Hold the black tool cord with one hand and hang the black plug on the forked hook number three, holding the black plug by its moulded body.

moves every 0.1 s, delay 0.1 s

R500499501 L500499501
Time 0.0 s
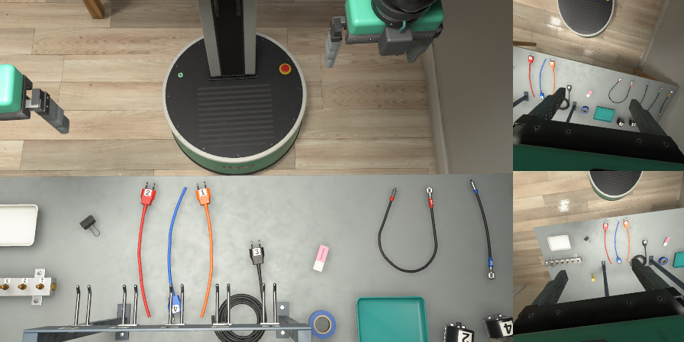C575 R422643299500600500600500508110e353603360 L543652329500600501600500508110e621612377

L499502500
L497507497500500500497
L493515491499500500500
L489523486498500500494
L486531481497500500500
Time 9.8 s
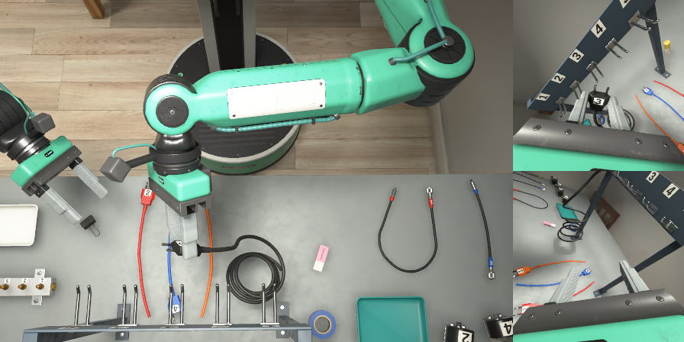C575 R429704283567537436467438429071e327658379 L474673261503559419442566547034e563649327

R512508498501503489500 L497494502496494509500
R512508497502503489500 L497494502496493510500
R515507496502504487500 L496494502496492511500
R517506495502504485500 L496493502496492513500
R520505496502503484500 L497493502495492514500
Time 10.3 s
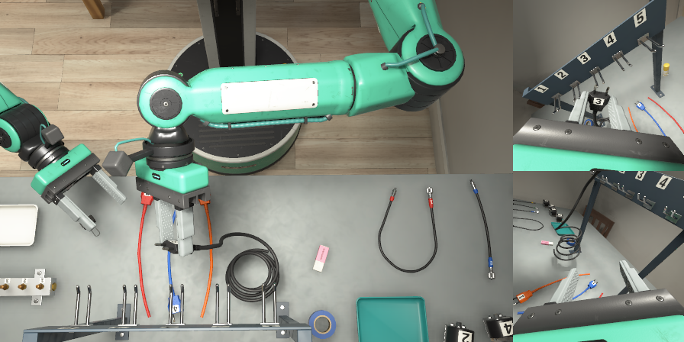C575 R436708280570524433450451429071e330679379 L472670261503554416424555533034e561653327

R522503495502503483500 L497493502495491515500
R523501495503503483500 L497494503494491515500e496495499
R522500495503502483500 L497494503494491516500e498488499
R521497496502502482500 L498494504495492516500e500489500
R521496497502501482500 L499496505495492516500e500494500
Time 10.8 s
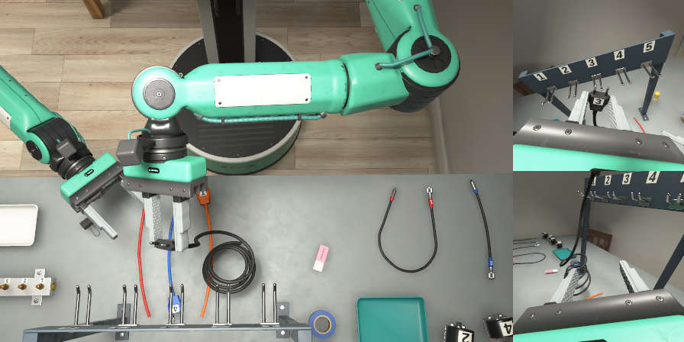C575 R447709277572505431434473429071e341704381 L470667262502546411407533515034e560651327

R519497497503500484500 L502498505495492516500e501494500
R516496497502500486500e521524498 L503498504495493517500e504492501
R513498499501500490500 L505499503496494515500e504492501
R510499500501500494500 L506499503497495513500e504493501
R506496499500500497500 L505497503498496510500e503490501
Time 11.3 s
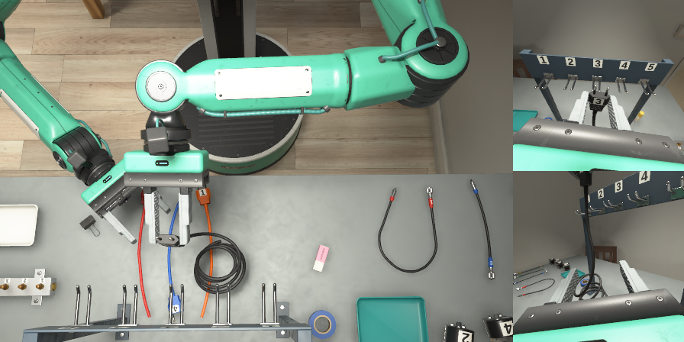C575 R454708275572492431431491429071e351716381 L471667263502538408400506501034e562647327

L504499503499498506500e502492501
R503499501 L503499502499499503500e502494501
hold
hold
R501499502
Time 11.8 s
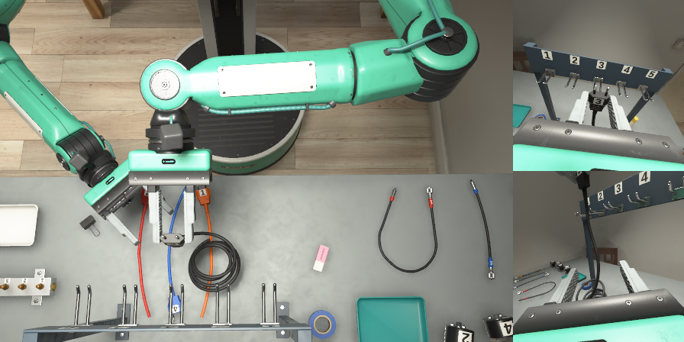C575 R455708275572491431431492429071e352717381 L472667263502537407400500498034e563644328

hold
hold
hold
R502498503
hold
